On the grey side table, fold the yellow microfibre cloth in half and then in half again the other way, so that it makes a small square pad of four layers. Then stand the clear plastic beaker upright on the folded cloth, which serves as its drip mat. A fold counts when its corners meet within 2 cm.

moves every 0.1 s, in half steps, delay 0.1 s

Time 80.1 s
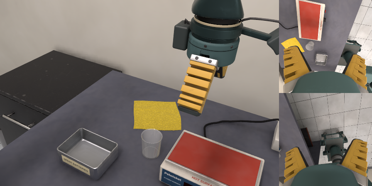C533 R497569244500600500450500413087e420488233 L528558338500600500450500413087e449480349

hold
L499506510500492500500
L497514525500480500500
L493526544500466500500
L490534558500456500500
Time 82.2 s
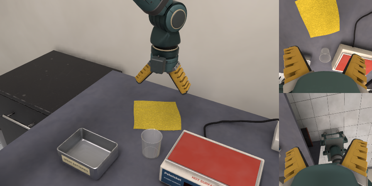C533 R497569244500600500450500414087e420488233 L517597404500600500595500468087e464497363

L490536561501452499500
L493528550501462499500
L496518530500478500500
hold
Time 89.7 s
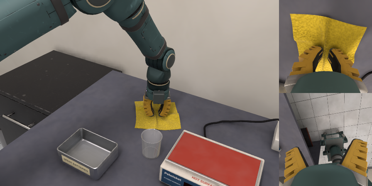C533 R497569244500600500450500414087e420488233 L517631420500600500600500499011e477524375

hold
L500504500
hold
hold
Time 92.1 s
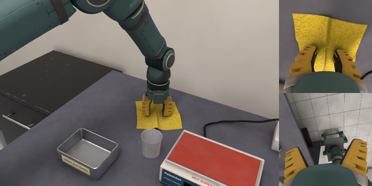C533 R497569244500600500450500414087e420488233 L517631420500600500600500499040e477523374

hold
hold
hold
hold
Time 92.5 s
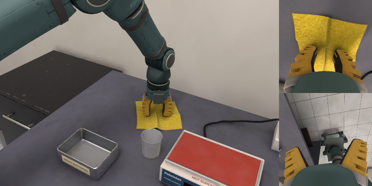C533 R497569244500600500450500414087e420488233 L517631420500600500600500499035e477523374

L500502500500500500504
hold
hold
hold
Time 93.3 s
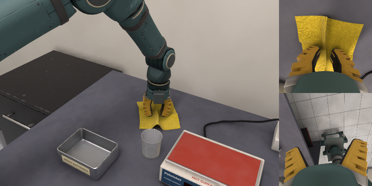C533 R497569244500600500450500414087e420488233 L517631420500600500600500499026e477523375

L499502499500500500504
hold
L500504500
hold
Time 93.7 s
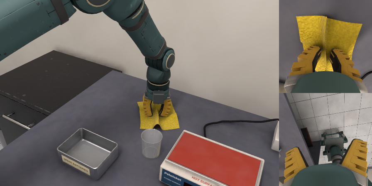C533 R497569244500600500450500414087e420488233 L517631420500600500600500499022e477523374

L500502500500500500504
L500504500
hold
hold
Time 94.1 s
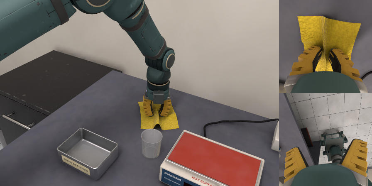C533 R497569244500600500450500414087e420488233 L517631420500600500600500499018e477523375

L500504500500500500504
hold
hold
hold
L500504500500500500490
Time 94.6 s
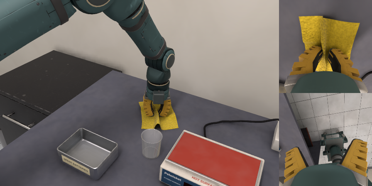C533 R497569244500600500450500414087e420488233 L517631420500600500600500499014e477523375

hold
hold
hold
L500492500
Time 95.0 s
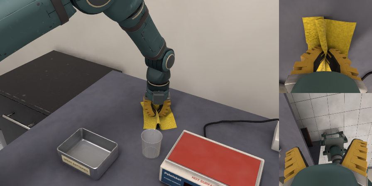C533 R497569244500600500450500414087e420488233 L517632420500600500600500499002e477523375

L500482500
L500470500500500497500
L500464500500500494500
L500456500500500489500
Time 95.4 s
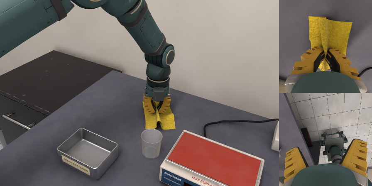C533 R497569244500600500450500414087e420488233 L517626420502600500600498499002e475519374

L503448500499500482500
L508454500498500476500
L517466500498500473500
L531480500500500466500
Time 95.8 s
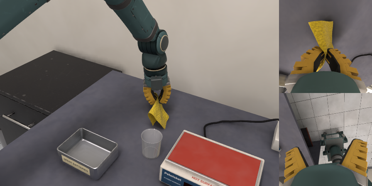C533 R497569244500600500450500414087e420488233 L519617419518598500598482499002e468511376

L538488501498500462500
L531494500498500467500
L524496501500500475500
L514500500500500486500
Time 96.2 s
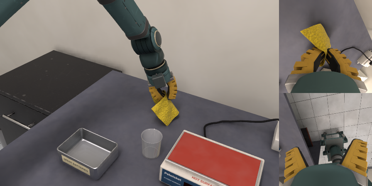C533 R497569244500600500450500414087e420488233 L525615420540592499592460499002e461510382

L506500500
hold
hold
hold
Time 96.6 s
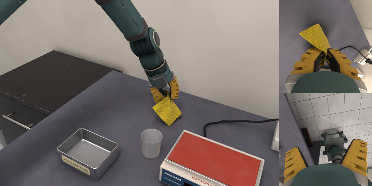C533 R497569244500600500450500414087e420488233 L526615420542591499591458499002e461510383

hold
hold
hold
hold
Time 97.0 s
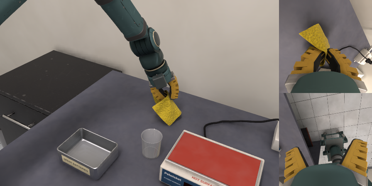C533 R497569244500600500450500414087e420488233 L526615420542591499591458499002e461510383

hold
hold
hold
hold
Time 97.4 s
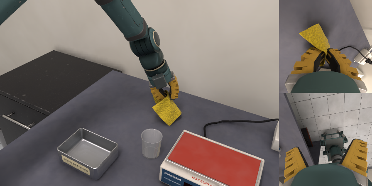C533 R497569244500600500450500414087e420488233 L526615420542591499591458499002e461510383

hold
hold
hold
hold
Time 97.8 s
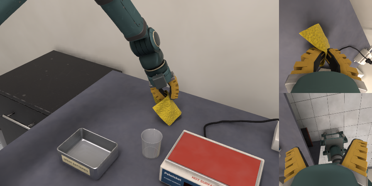C533 R497569244500600500450500414087e420488233 L526615420542591499591458499002e461510383

hold
hold
hold
L500498500500500508500
L500494500500500520500
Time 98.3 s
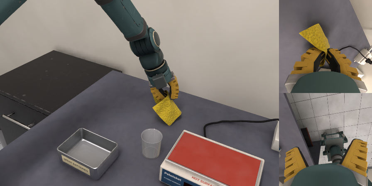C533 R497569244500600500450500414087e420488233 L526615420541591499591459499002e462510382

L501490499502500533500
L500488500502500541500
L499488501502500547500
L499490501502500549500
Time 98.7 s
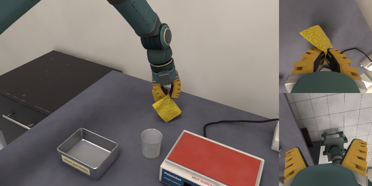C533 R497569244500600500450500414087e420488233 L526613420519598499598481499002e472513373

L499494499502500552500
L499498499502500552500
L499500501502500549500
L499500501502500547500
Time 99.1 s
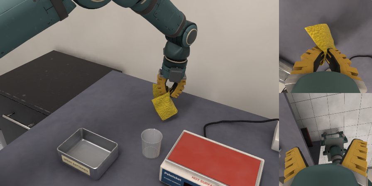C533 R497569244500600500450500414087e420488233 L526612420482598500598518499002e482525368

L499500499500500540500
L499502499500500528500
hold
L499500501500500506500
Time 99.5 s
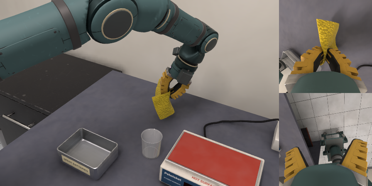C533 R497569244500600500450500414087e420488233 L526612420458591501591542499002e486537368

hold
hold
hold
hold
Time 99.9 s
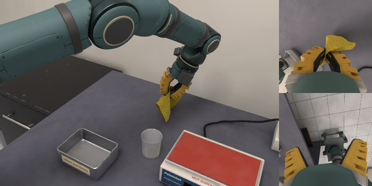C533 R497569244500600500450500414087e420488233 L526612420457590500590543499002e486537368

hold
hold
hold
hold
